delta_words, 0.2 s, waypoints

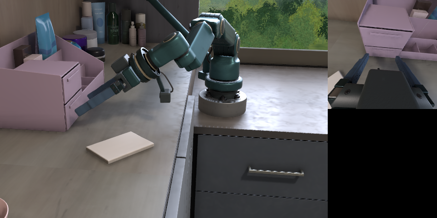R -163 322 844, -81 58 10, 12 0 99, 80. Camera 369, 0 37 93, 100 -1 0

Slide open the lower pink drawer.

R left 18 away 2 ccw 1
